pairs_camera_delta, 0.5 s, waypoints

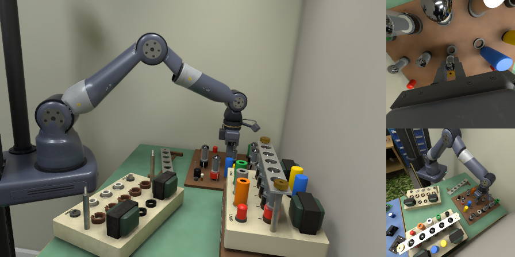R 134 114 1082, -7 96 28, -6 28 -96, 19. Base. Camera 1255, 7 -96 -29

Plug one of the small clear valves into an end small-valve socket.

position x=-15 y=-76 z=-42 rotation rx=-0.1 ry=+0.9 rz=+0.1 grip=-19 | base forward=+0 left=+0 turn_left=+0.0
